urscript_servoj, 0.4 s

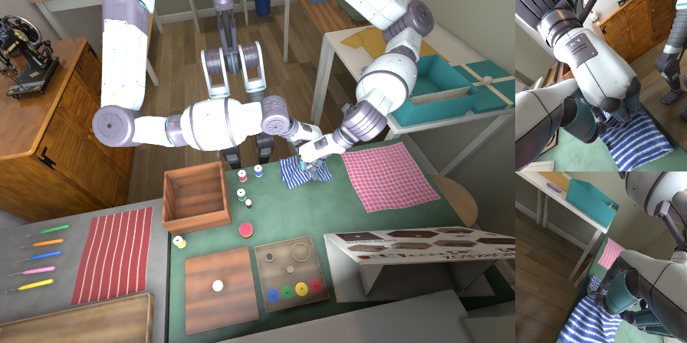R joints 65 23 -82 111 51 -57 -5, 440 189 72, 1 0 -100, 4 100 0, 0, tips 22 45 153, 25 65 153, 9 56 79. L joints 46 55 -49 111 84 -63 -56, 512 185 71, 0 1 -100, 4 100 1, 0, tips 20 -49 151, 27 -66 153, 9 -55 79. Torso joints 506. Base. Camera 939 -33 745, -56 5 -83, 18 98 -7
servoj([1.1393, 0.3988, -1.4269, 1.9394, 0.8983, -1.0006, -0.0866]) # right
rq_move(255) # right
set_thumb([0.022, 0.045, 0.153]) # right
set_index([0.025, 0.065, 0.153]) # right
set_middle([0.009, 0.056, 0.079]) # right
servoj([0.8055, 0.9567, -0.8622, 1.9384, 1.4725, -1.1020, -0.9694]) # left
rq_move(255) # left
set_thumb([0.020, -0.049, 0.151]) # left
set_index([0.027, -0.066, 0.153]) # left
set_middle([0.009, -0.055, 0.079]) # left
set_torso([0.506])
set_base([0.000, 0.000, 0.0000])

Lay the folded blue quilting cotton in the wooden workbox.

servoj([1.1654, 0.3998, -1.4134, 1.9739, 0.9191, -1.0353, -0.0624]) # right
set_thumb([0.025, 0.069, 0.143]) # right
set_index([0.029, 0.044, 0.144]) # right
servoj([0.8258, 0.9714, -0.8466, 1.9696, 1.4926, -1.1293, -0.9402]) # left
set_thumb([0.024, -0.069, 0.143]) # left
set_index([0.028, -0.046, 0.144]) # left
set_base([0.000, 0.000, 0.0001])
